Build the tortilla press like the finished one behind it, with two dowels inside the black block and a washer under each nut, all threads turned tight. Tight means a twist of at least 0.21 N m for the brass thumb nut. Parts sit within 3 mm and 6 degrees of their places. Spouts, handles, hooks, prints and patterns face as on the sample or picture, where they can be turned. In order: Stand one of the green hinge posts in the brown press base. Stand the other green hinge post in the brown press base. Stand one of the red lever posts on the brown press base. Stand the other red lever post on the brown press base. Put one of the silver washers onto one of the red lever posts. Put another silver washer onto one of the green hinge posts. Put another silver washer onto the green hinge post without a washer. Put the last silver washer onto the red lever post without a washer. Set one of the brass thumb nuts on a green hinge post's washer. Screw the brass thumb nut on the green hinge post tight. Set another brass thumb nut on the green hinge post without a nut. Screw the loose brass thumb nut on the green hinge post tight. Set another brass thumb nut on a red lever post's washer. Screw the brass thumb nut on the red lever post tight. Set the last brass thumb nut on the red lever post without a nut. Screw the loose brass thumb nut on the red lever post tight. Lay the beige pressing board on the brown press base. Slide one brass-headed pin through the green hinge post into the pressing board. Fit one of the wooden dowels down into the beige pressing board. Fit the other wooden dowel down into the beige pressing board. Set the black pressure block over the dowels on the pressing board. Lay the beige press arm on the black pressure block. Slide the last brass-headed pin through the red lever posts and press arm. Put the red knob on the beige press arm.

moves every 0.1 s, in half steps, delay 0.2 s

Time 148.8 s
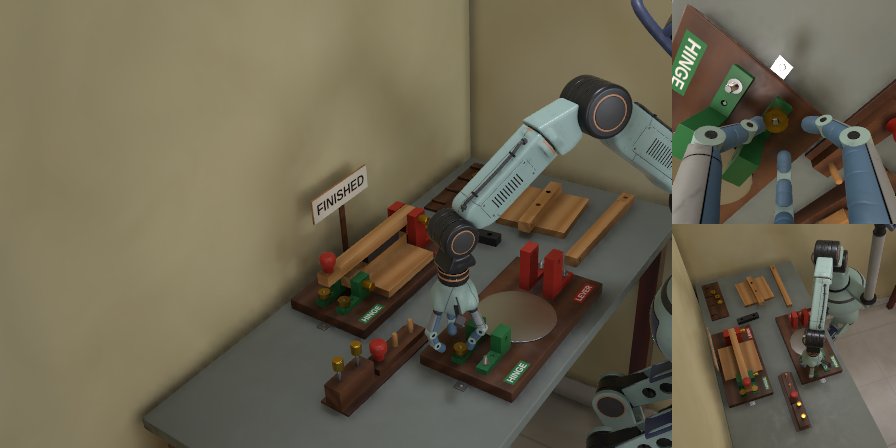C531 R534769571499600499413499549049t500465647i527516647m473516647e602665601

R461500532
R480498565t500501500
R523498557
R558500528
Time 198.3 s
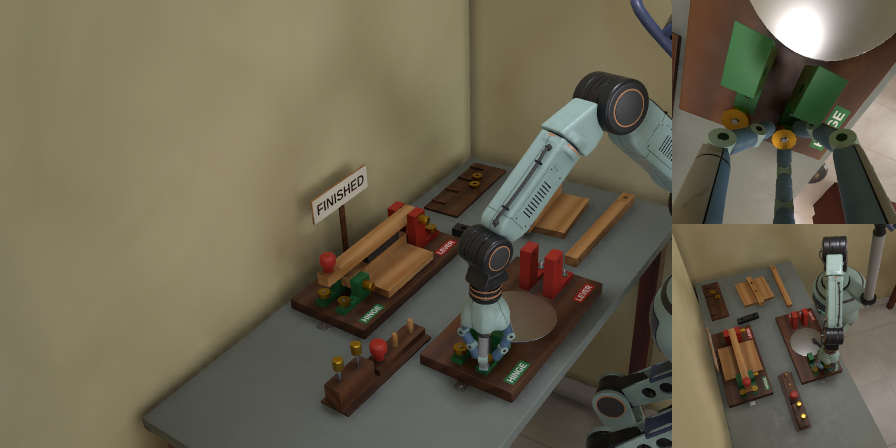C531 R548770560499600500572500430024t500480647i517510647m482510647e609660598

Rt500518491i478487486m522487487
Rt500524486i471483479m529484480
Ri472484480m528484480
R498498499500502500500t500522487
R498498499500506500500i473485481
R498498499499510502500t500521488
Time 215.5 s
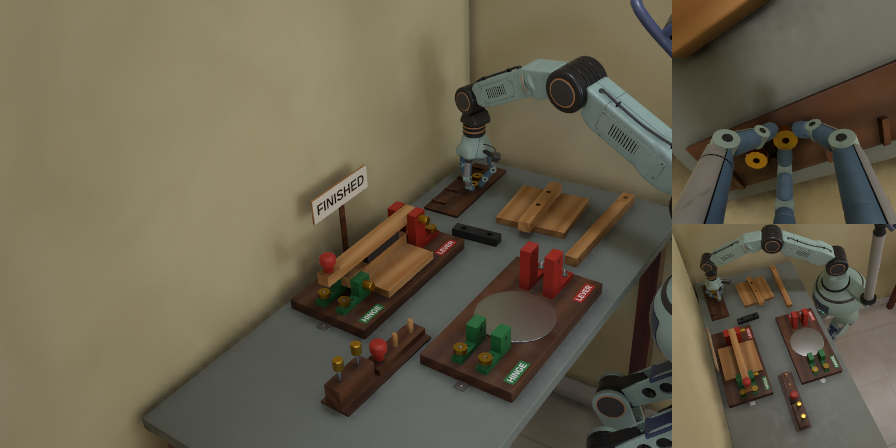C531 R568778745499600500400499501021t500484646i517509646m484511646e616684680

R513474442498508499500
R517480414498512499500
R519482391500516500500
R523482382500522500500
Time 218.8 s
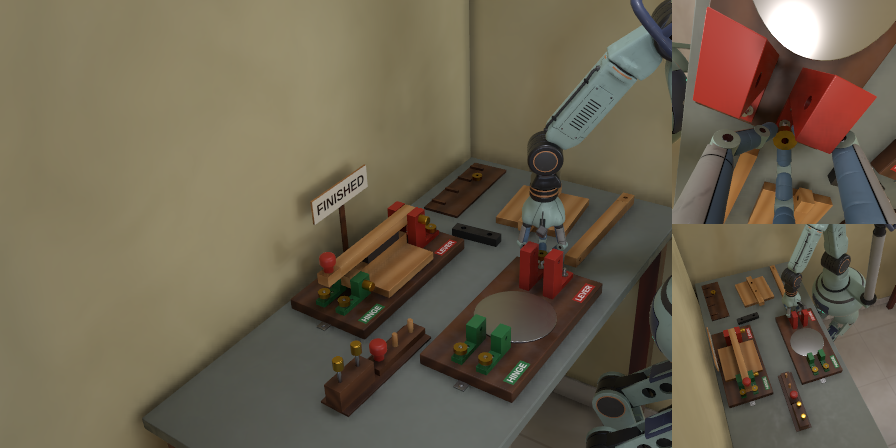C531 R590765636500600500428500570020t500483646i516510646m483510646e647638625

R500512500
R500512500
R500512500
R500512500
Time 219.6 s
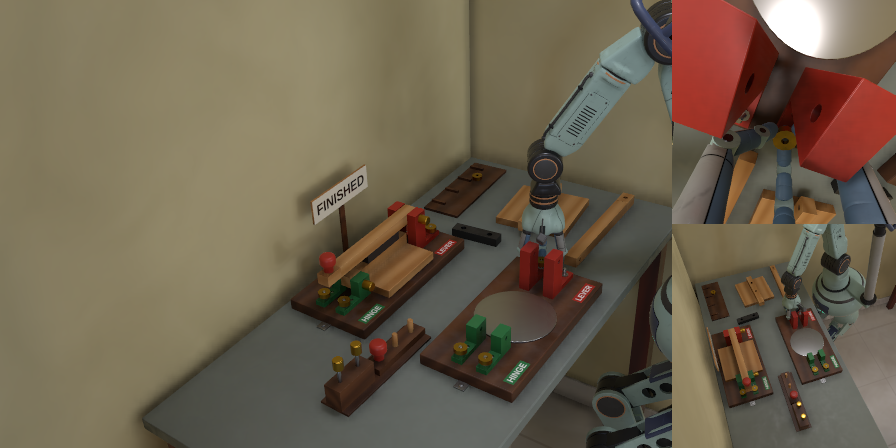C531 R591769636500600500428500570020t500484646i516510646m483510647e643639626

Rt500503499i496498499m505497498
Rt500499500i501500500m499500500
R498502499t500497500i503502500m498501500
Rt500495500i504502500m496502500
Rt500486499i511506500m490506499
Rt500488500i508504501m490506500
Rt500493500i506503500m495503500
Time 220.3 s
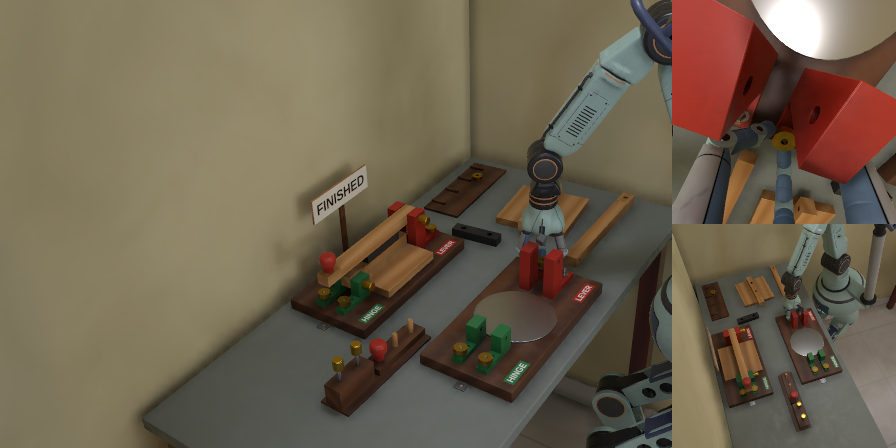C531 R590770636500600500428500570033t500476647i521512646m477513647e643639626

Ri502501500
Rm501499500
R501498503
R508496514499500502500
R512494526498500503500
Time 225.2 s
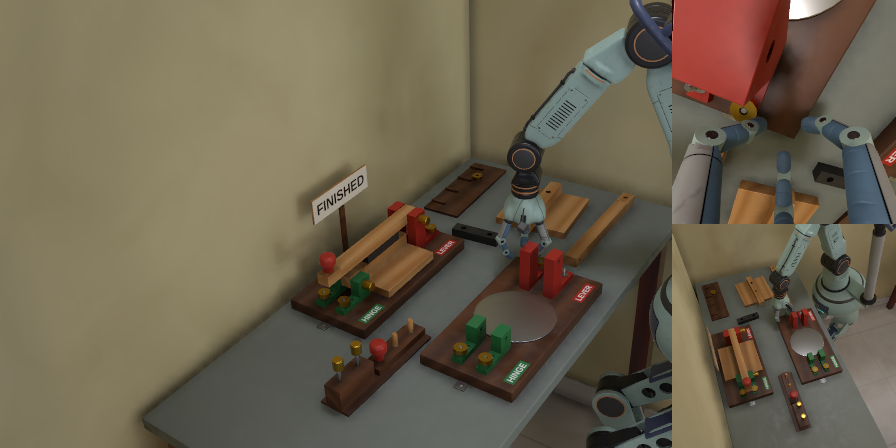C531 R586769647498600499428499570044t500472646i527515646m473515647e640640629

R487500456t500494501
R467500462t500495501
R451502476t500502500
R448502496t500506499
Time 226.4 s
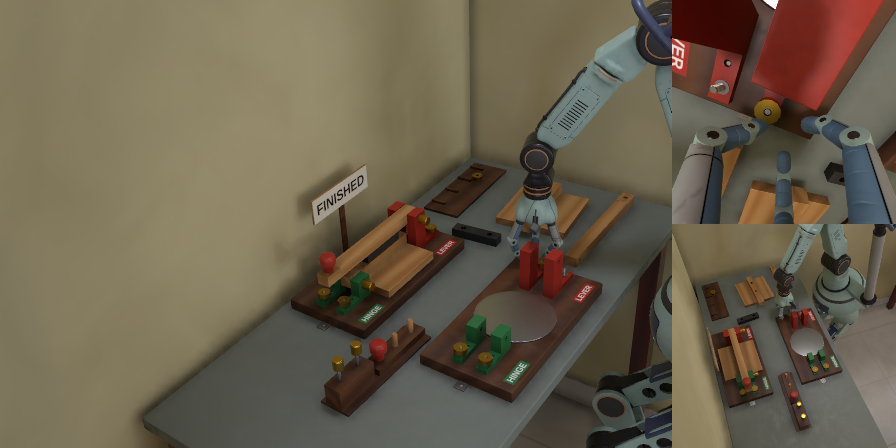C531 R589769643499600500428499570045t500470646i527515646m473515647e642640627

R453500477
R448500496t500507499
R464500534t500508499
R491502563
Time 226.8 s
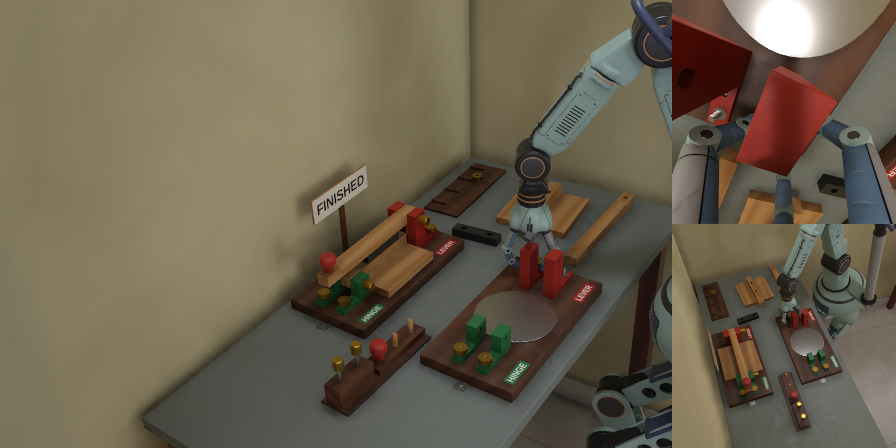C531 R581769638499600500428499570048t500466647i527515646m473515647e637641627

R532500546t500501500
R562500511t500499500
R546500477
R514500459t500497501
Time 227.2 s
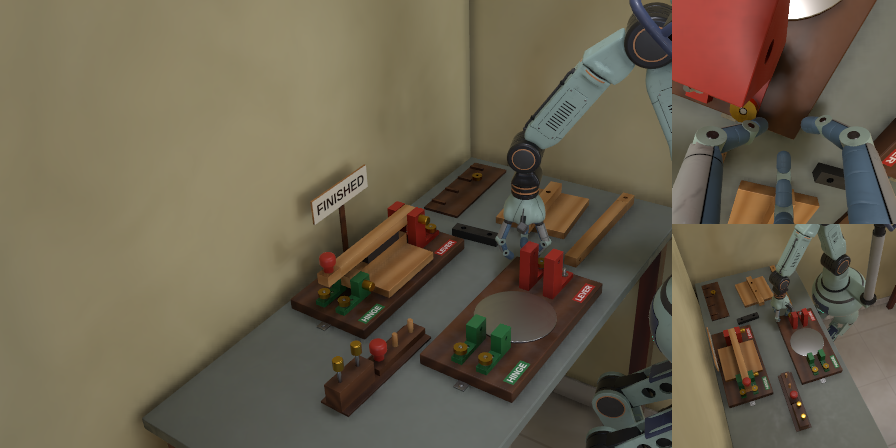C531 R586769647498600499428499570044t500472646i527515646m473515647e640641629

R488500459t500497501
R471500463t500497501
R475502465t500503499
R485500467t500505499
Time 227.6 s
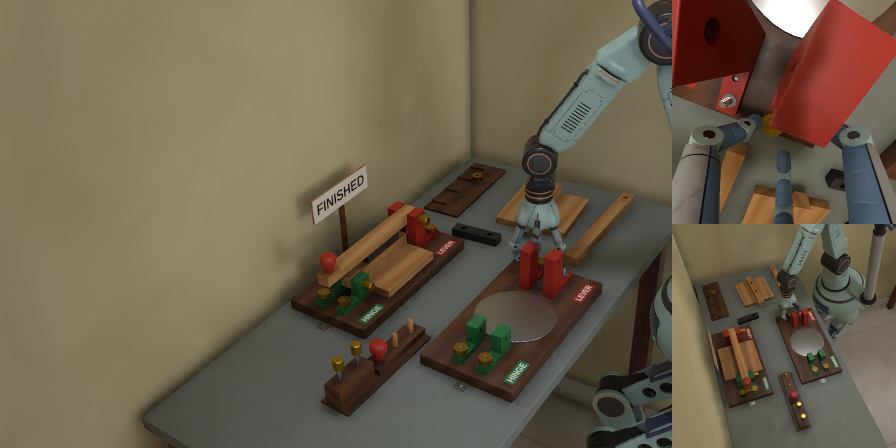C531 R587769639499600500428499569049t500464648i527515646m473515647e641640627

R497500479t500504499
hold
Rt500501500
hold
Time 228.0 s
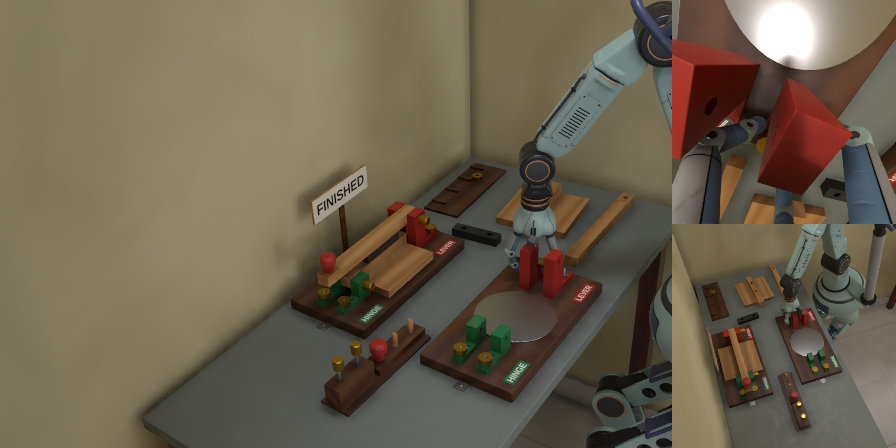C531 R585769635498600500428499570046t500469647i527515646m473515647e640640626

hold
R527500517
R550500537
R531500548
R499500547
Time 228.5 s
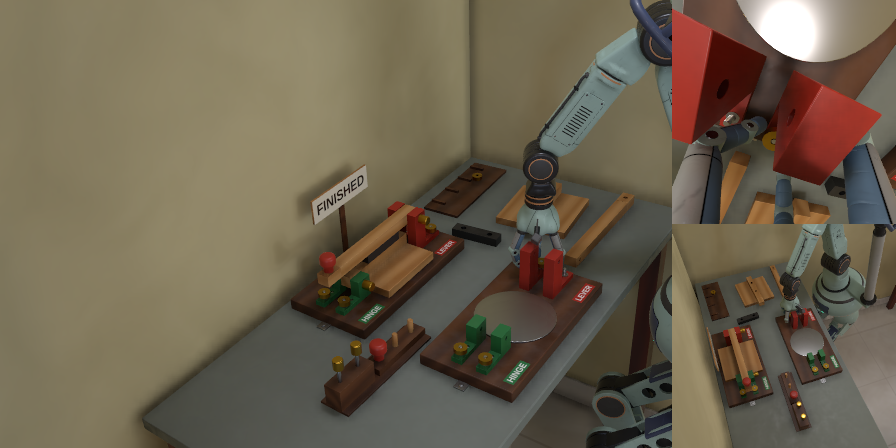C531 R590769639498600499428499570046t500469647i527515646m473515647e644639626

R480500516
R479500482
R477500469
R468500472
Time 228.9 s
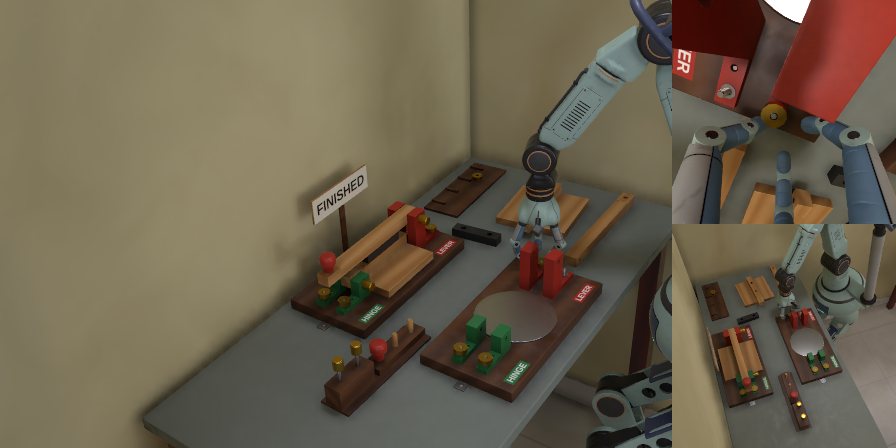C531 R589770643499600499428500570047t500467647i527515646m473515647e642640627

R455502481
R448502496t500508498
R464500534t500508498
R492500564t500504499
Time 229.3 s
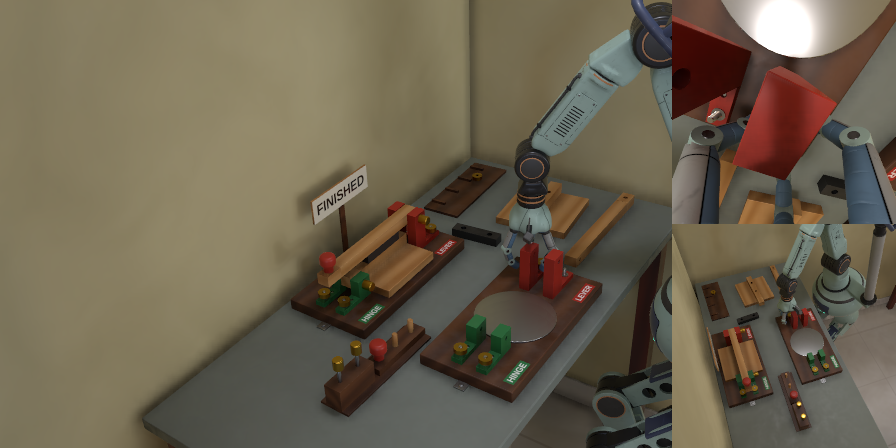C531 R581770638499600500428499570047t500467647i527515646m473515647e637642628

R535500549t500499500
R565500513
R552498478
R520500461
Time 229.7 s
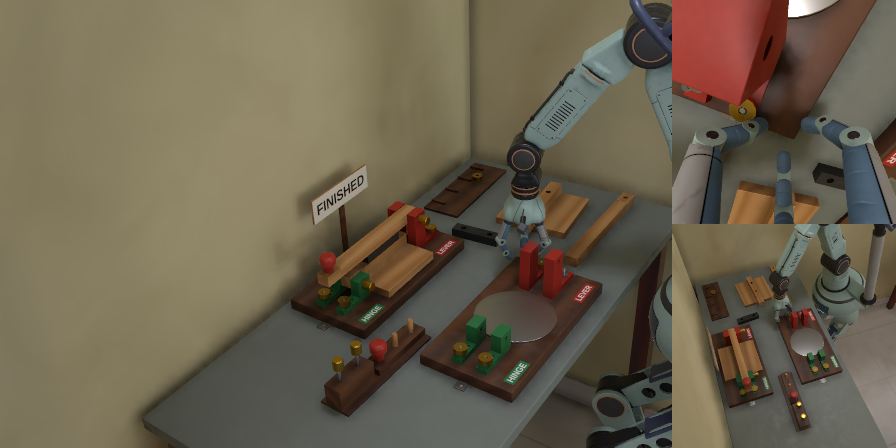C531 R586770647498600499428499570045t500470646i527515646m473515647e639641629

R487500454
R462500455
R448500474t500503500
R450502501t500505499
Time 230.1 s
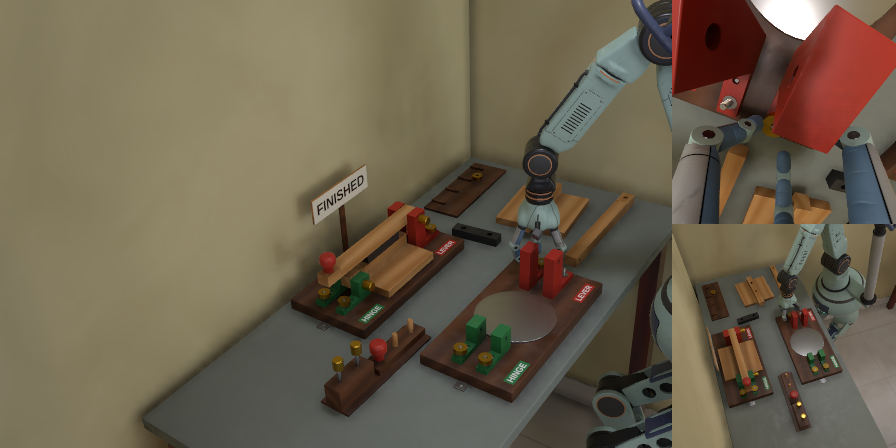C531 R586769638499600500428499570049t500465647i527515646m473515647e640640627

R470500540
R496500566t500501500
R534500548
R564500512t500499500
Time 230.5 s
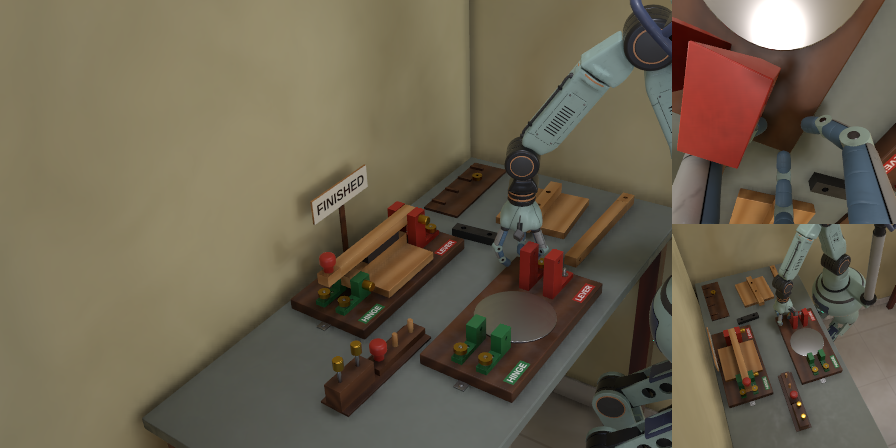C531 R579770645499600499428499570045t500470646i527515646m473515647e635642629

R551500480
R520500461
R487500454
R463500458
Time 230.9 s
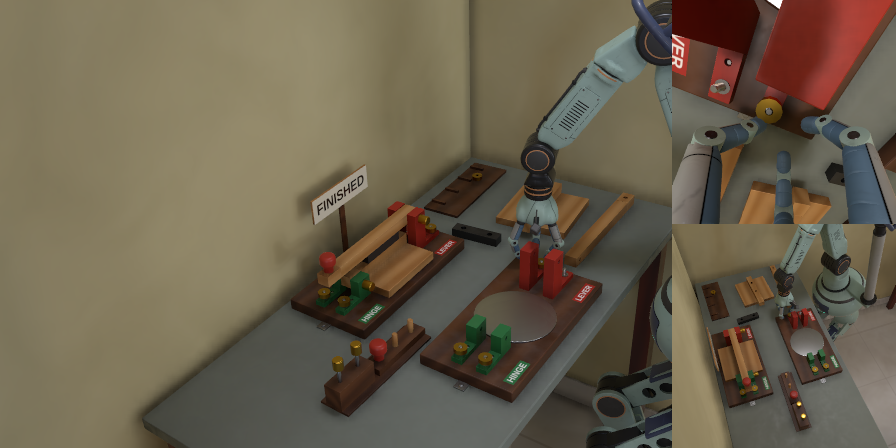C531 R589770643498600500428499570046t500469646i527515646m473515647e642640627

R448500474
R448500500t500505499
R470500540
R496500566t500501500
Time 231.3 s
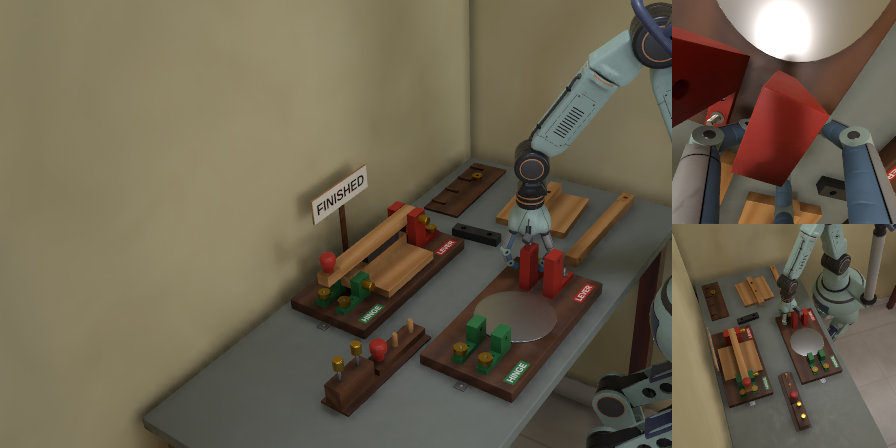C531 R580770638499600500428499570046t500468647i527515646m473515647e637642627

R535500549
R565500513
R552500481
R520500461
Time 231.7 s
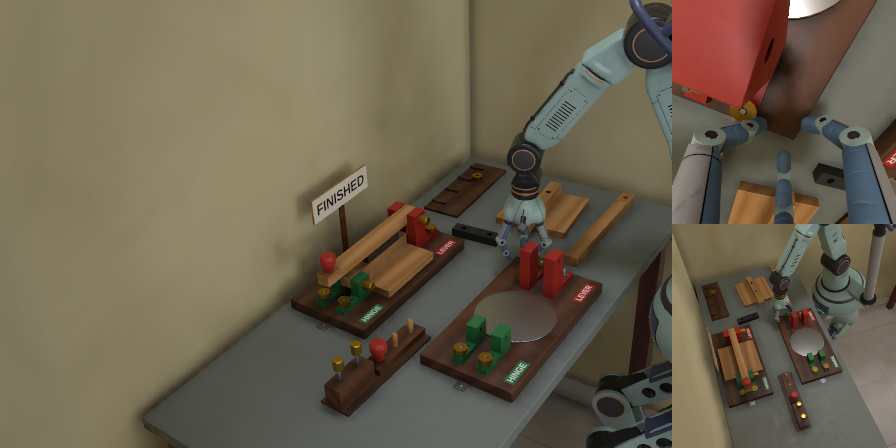C531 R586770647498600499428499570045t500470646i527515646m473515647e640641629

R487502454
R463500458t500499500
R448500474
R450500501t500505499
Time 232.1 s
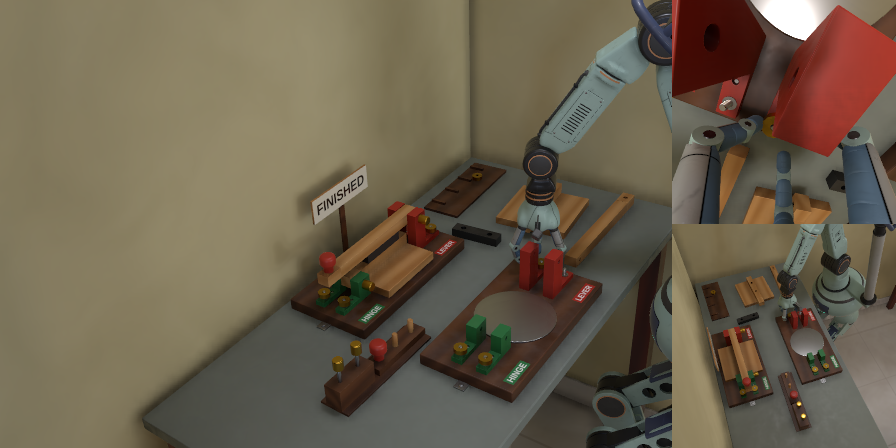C531 R586770638499600500428499570049t500465647i527515646m473515647e640640627

R470500540
R496502566t500501500
R534500550
R562500514
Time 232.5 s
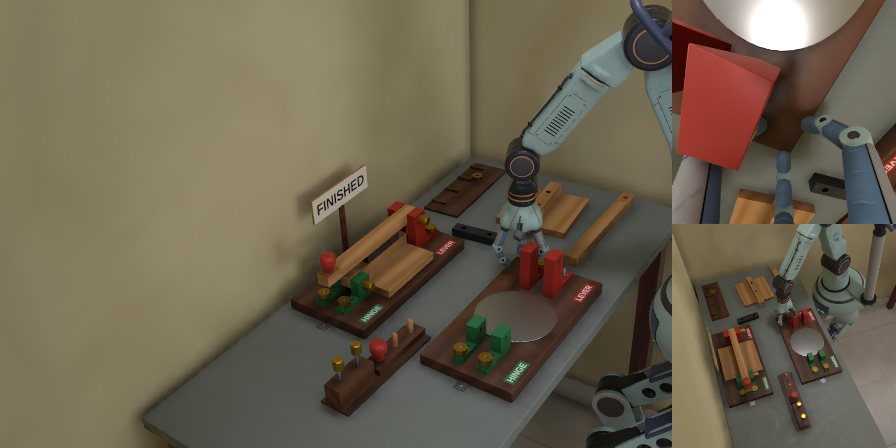C531 R579770645499600499428499570046t500469646i527515646m473515647e635642629

R553498479
R520500461
R487500454
R463500458t500499500
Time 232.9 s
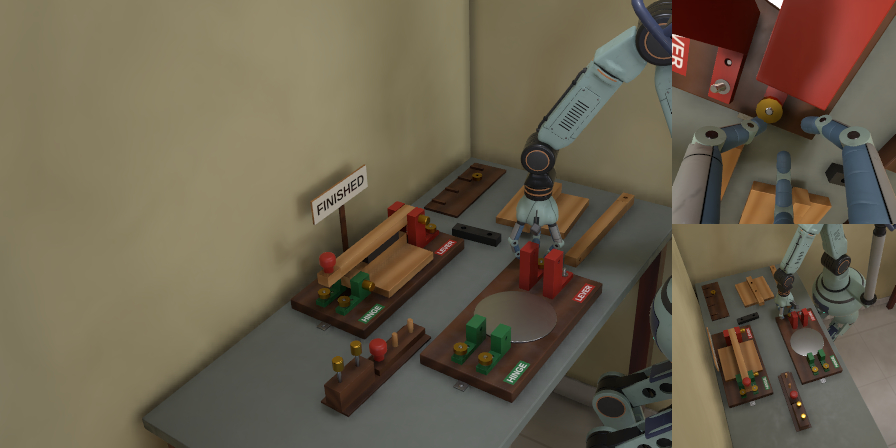C531 R589770643498600500428499570045t500470646i527515646m473515647e642640628

R448500474
R448500500t500505499
R467500541
R496502566t500501500
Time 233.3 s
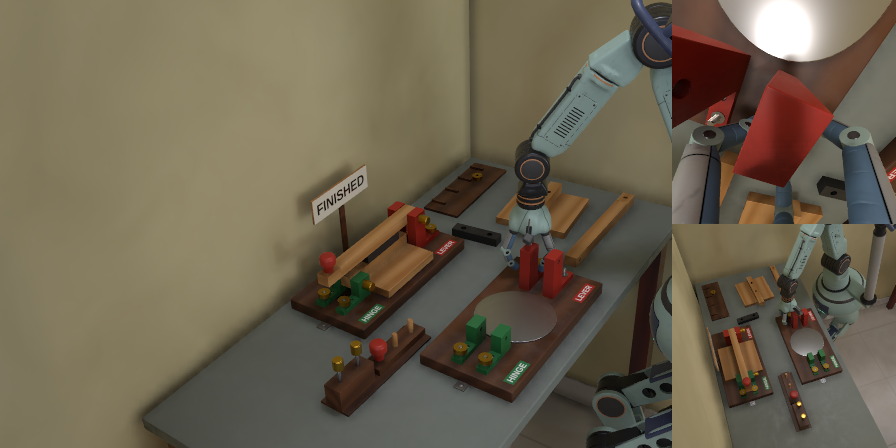C531 R580770638499600500428499570046t500468647i527515646m473515647e637642627

R535500549
R564500515
R552500481
R520500461
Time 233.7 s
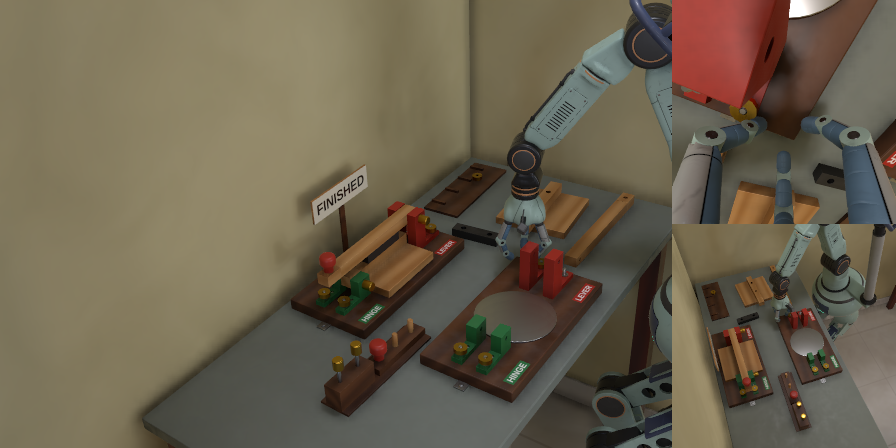C531 R586770647498600499428499570045t500470646i527515646m473515647e639641629

R487500454
R467500455t500498500
R466498457
R486500470t500505499
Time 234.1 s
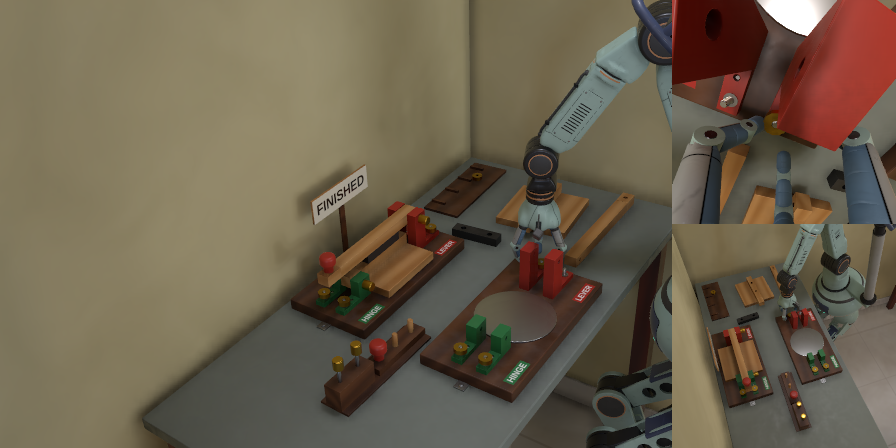C531 R587770639499600500428499569049t500465647i527515646m473515647e641640627

R501500487t500502500
hold
hold
hold
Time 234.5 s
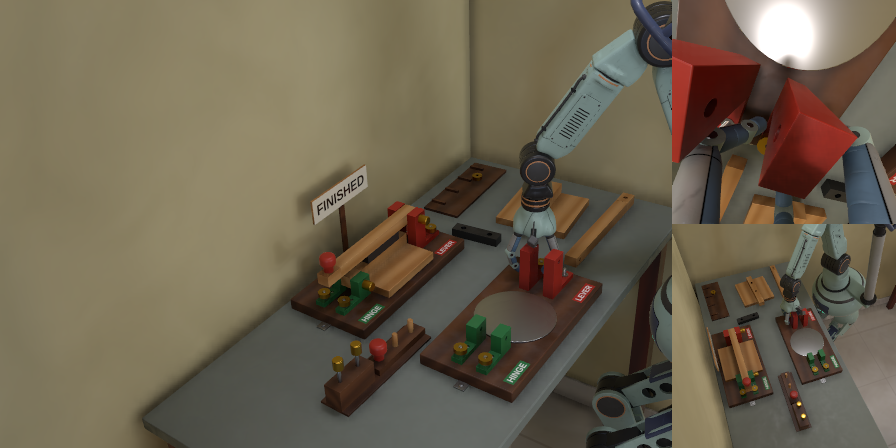C531 R585770635498600500428499570046t500469647i527515646m473515647e640640626

R511502505t500505500i496498500m504498500
R523504508
R525504509t500505500i496498500m504498500
R521502508t500502499m503499499
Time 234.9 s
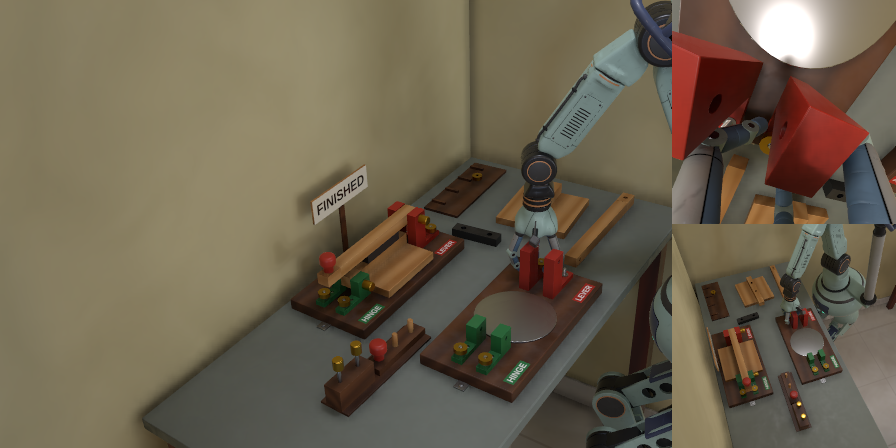C531 R588770635498600500428499570040t500473647i524514646m475514647e641640626

R511500505500502500500t500506498i493495497m508496497
Rt500502499i497498499m503498499
Rt500506499i493496498m507496498
Rt500497502i503502502m497501502
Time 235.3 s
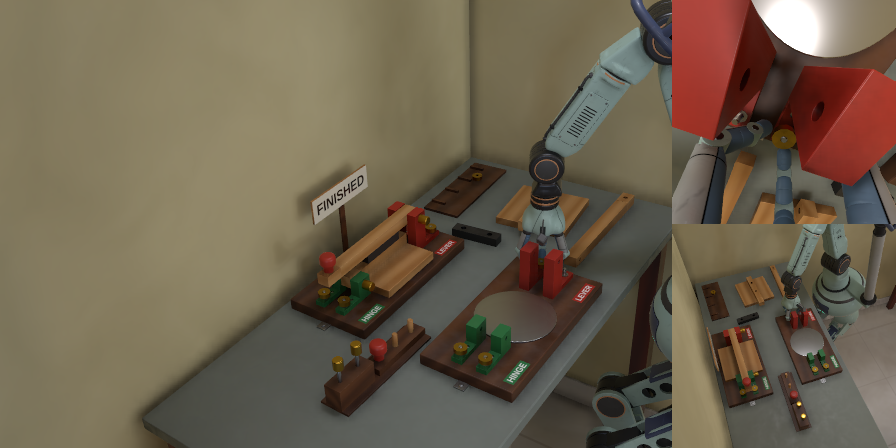C531 R590770637498600500429499570028t500478645i519511645m481511645e643639626

hold
Rt500496501m496502502
Rt500505500i497498501m503498501
hold
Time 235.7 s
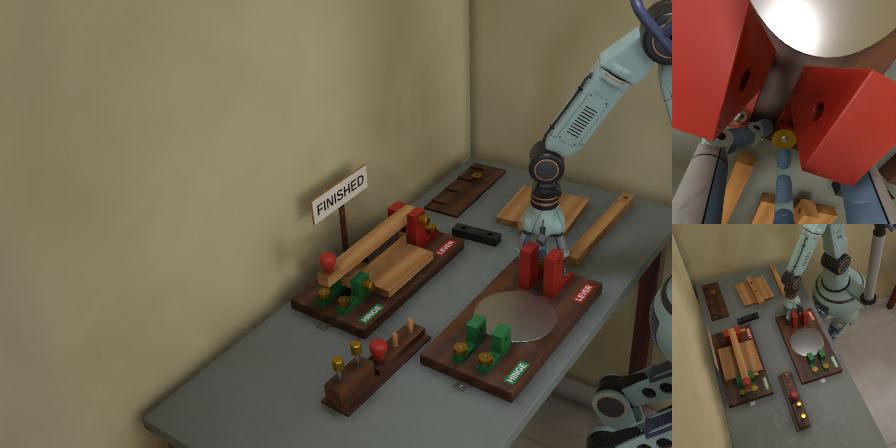C531 R590770637498600500429499571033t500476647i521512647m479512647e643639626

Ri495497500m505497500
Rt500505500i494497499m506497499
Rt500500499i497498500m501500499
Rt500508496i489494494m512494494
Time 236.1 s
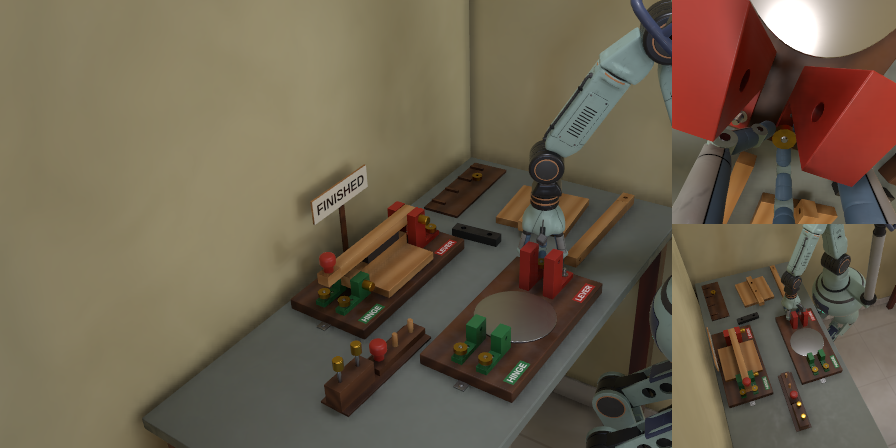C531 R590770637498600500429499571024t500481647i517510648m481510647e643639626

Rt500516492i480489488m521488488
Rm521488488
hold
R500500500500508500500i481489489m520490489
R500500500500516500500
R500500500500520500500
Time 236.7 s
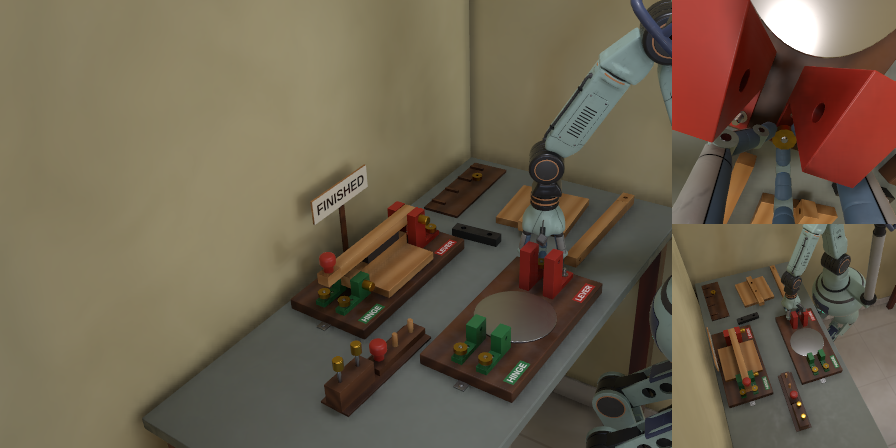C531 R590771637498600500431499572021t500482646i516509647m483509647e643639626

R500500500500520500500
R498500499500520500500t500516492i478489486m521487487
R498500499500520500500t500519490i474488484m522484485
R498498499500522500500t500520489i472487482m524482483
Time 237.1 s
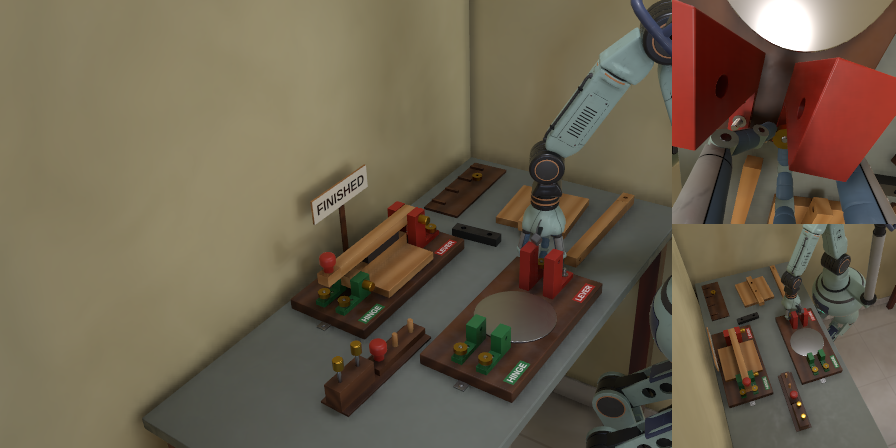C531 R591771637498600500442499582021t500482646i517508647m485511646e643639626

R498498499500522500500i472488482
R497500501500520500500i471489482m523481483
R497500501500520500500i471490482m522480483
R500498500500520500500
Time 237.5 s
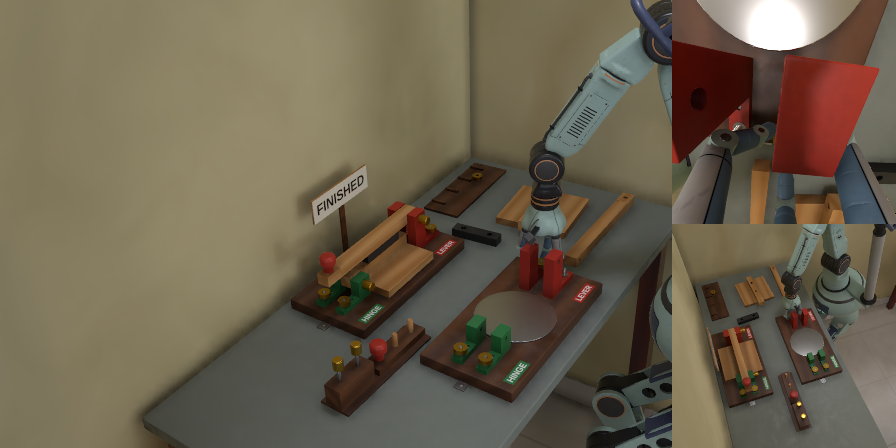C531 R590771637499600500456500590020t500482646i517506646m486512646e643639626

R500498500500518500500t500518491i475494486m519480486
R500498500500512500500t500519490i472494484m520478484
Rt500520489i471495483m521477483
hold
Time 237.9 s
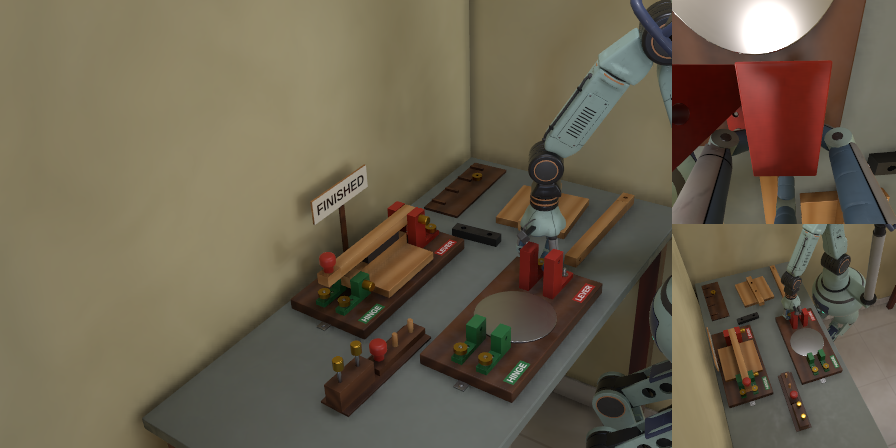C531 R590771636499600500467500594019t500483646i517504646m486513646e643639626

Ri471496483m520476482
hold
Ri470497483m520475482
hold
R503496499i470498483m519474482
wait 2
Rt500515493i476495488m519482487
Rt500505498i492499497m506493497
Rt500499500i501501500m499501500
Rt500497500i502502500m497501500
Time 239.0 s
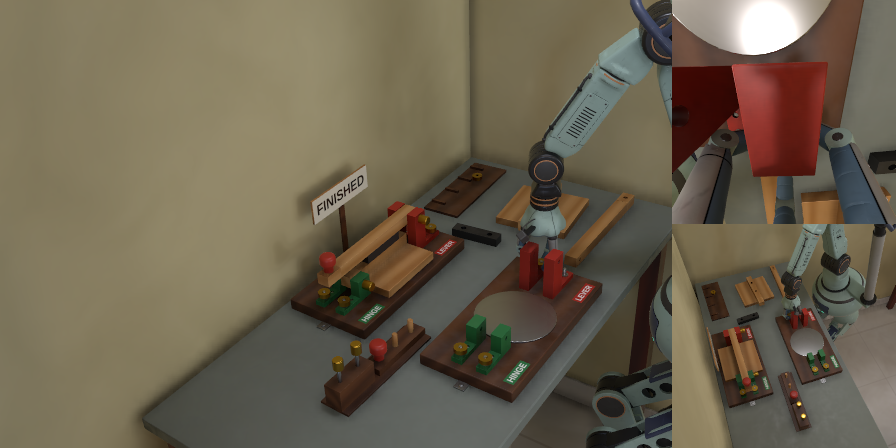C531 R590771636499600500467500594020t500483646i517505646m484511647e643639626

Rt500495500i503503500m496502500
Ri502502499
Rt500498500
Ri501502500m499500500
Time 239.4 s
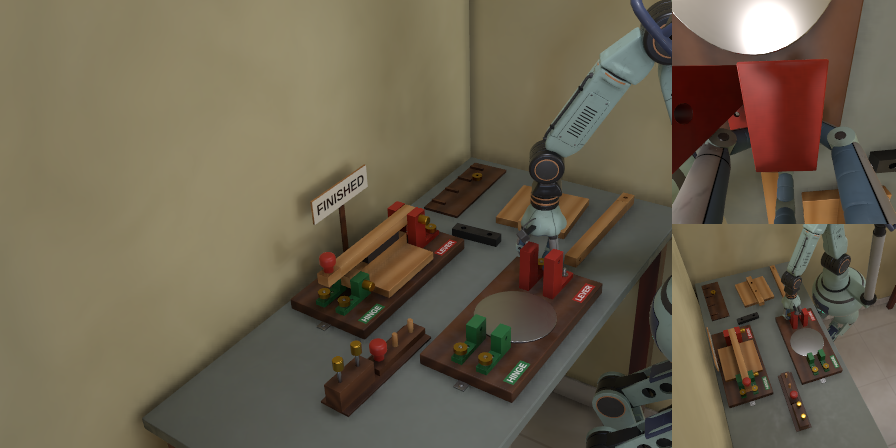C531 R590770636499600500467500595028t500479646i520507647m481513647e643639626

R500500500500498500500t500499500i501503500m499499499
R500500500500486500500i500504501m499498500
R500500500500472500500
R500500500500460500500t500499500m499499500
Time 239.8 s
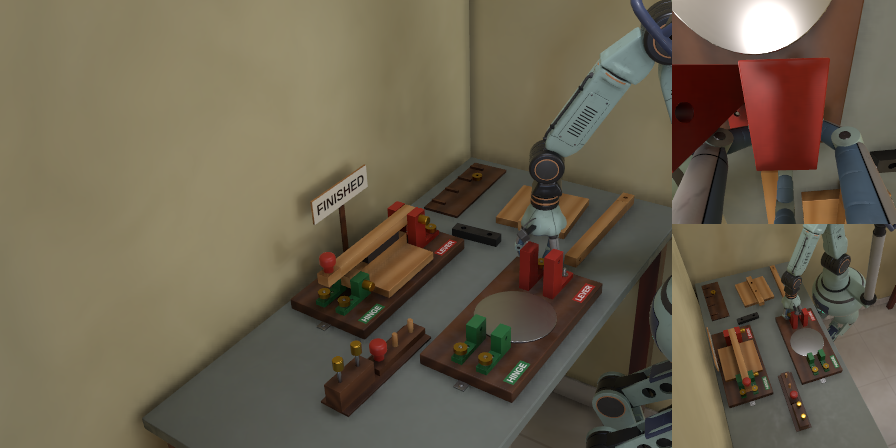C531 R591770636499600500463500593031t500477646i521510646m480513646e643639626

R500500500500452500500i500501500
R500500500500456500500
R500500500500466500500
R500500500500480500500
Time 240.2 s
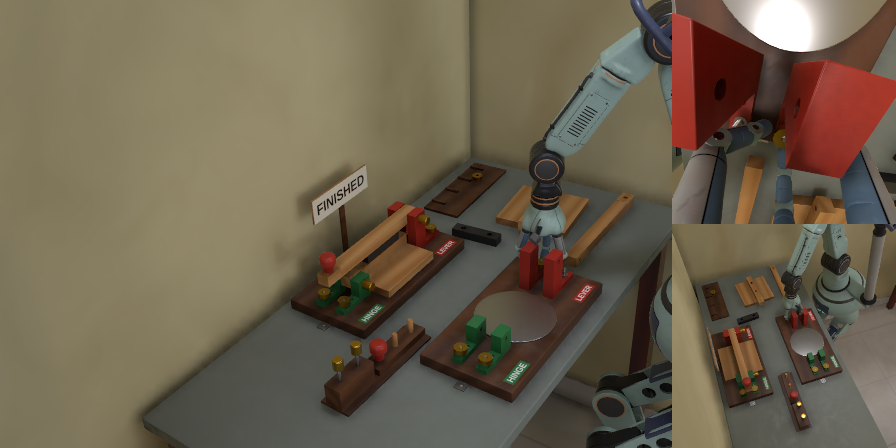C531 R591770636499600500435499576032t500476646i521512647m479512646e643639626

hold
hold
hold
hold
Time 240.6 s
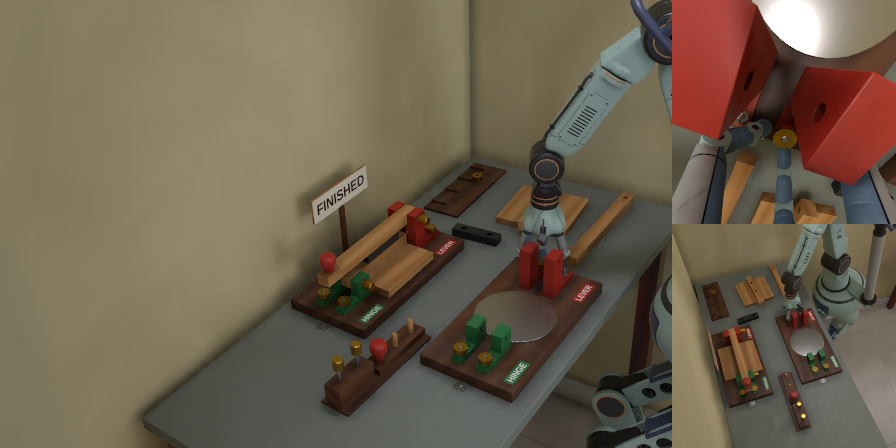C531 R591770636499600500429499570032t500476646i521512647m479512646e643639626

R500502500
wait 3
Rt500504500i495498500m504498500
hold
Rt500504500i495497500m504498500
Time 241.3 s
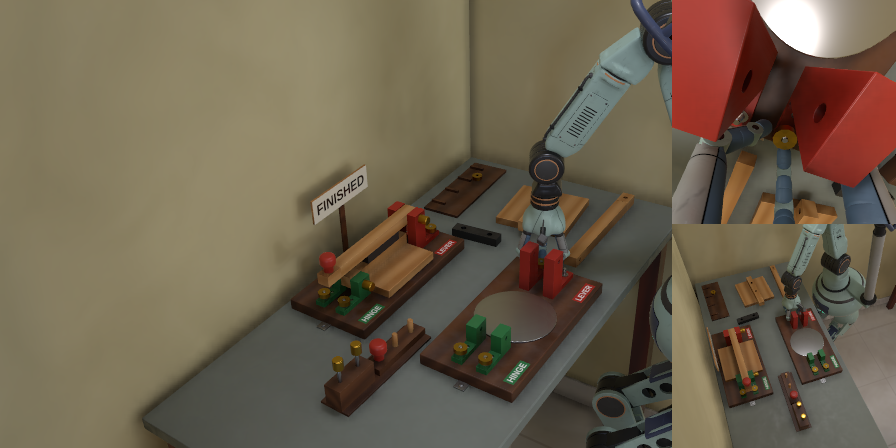C531 R591770636499600500429499570031t500477646i520512647m480512646e643639626

Rt500504500i495497500m500499500
Rt500504501i500499500m500500499
Rt500502500i500500499
R500502500t500507496i487492493m513493494
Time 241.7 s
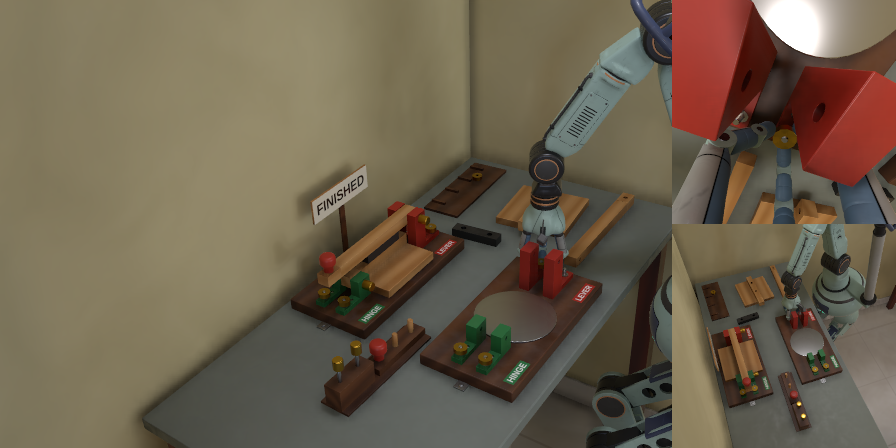C531 R590770636499600500429499570025t500482647i518510648m481511647e643639626

Rt500516491i475486485m524486487
Rt500517491i475485485m524487487
Rt500515492i478487486m522489488
R500500500500502500500m521490488
R500500500500508500500
